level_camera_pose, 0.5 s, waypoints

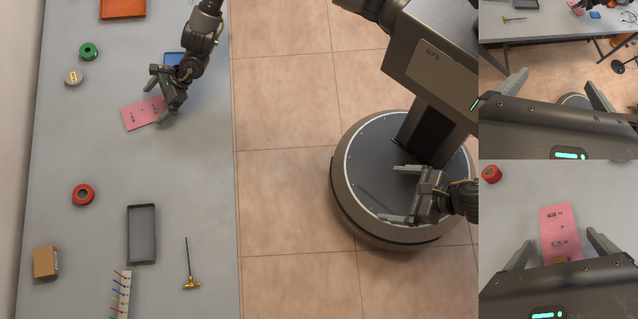R -345 1489 756, -67 69 -25, -36 0 93, 105. L 272 1252 393, -69 66 30, 38 -2 92, 110. Camera 1521, -6 93 36, 100 6 0
R414872439433569475464500593105 L568813348431566530538498592110

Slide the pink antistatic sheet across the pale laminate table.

R414876439433569474464500593105
